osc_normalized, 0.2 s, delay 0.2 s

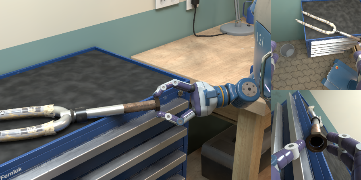R 359 -239 985, 97 23 -1, 13 -51 85, 35, tips 0 -27 145, 12 26 146, -12 26 146. L 571 194 1417, 35 -58 -74, -83 -56 4, 126, tips 0 75 145, 12 -74 147, -12 -74 147. Camera 400 717 1474, 2 -91 -42, -100 -2 -2

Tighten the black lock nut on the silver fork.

[0.000, 0.000, 0.000, 0.000, 0.000, 0.000, 0.26, 0.000, 0.000, 0.000, 0.000, 0.000, 0.000, 0.000, -0.007, 0.000, 0.000, 0.000, 0.000, 0.000, 0.000, 0.000, -1.00, 0.000, 0.000, 0.000, 0.000, 0.000, 0.000, 0.000, 0.000, 0.000]
